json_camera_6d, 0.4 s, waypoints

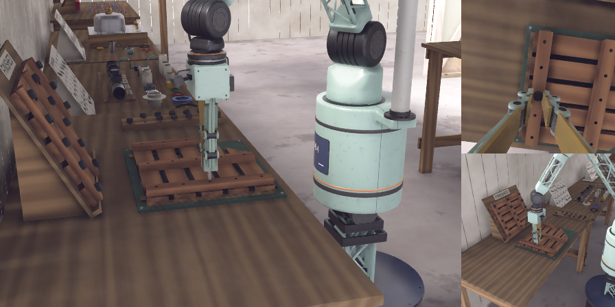R -52 15 1524, 1 94 33, -23 -32 92, 20. Base. Camera 613, -1 -94 -33
{"arm": {"position": [-0.052, 0.015, 1.524], "rotation": [-0.974, 0.084, -0.212, -0.228, -0.317, 0.921], "gripper": 0.020}, "base": [0.000, 0.000, 0.000]}

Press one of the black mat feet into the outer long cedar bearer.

{"arm": {"position": [-0.052, 0.033, 1.530], "rotation": [-0.974, 0.083, -0.212, -0.228, -0.317, 0.921], "gripper": 0.000}, "base": [0.000, 0.000, 0.000]}
